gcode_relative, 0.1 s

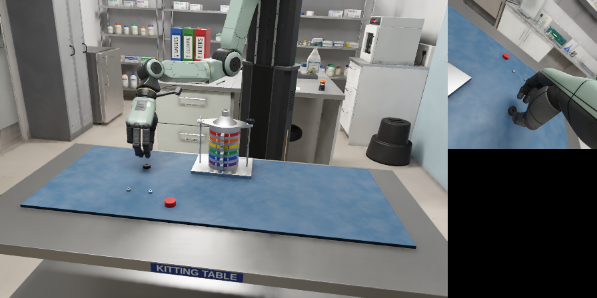R 627 -15 76, 0 0 -100, 88 48 0, 34, tips 19 29 149, 31 82 150, 9 83 150, -13 48 80. Base. Camera 1317 778 510, -75 -53 -38, -59 81 4

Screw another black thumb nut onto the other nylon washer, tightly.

G4 P0
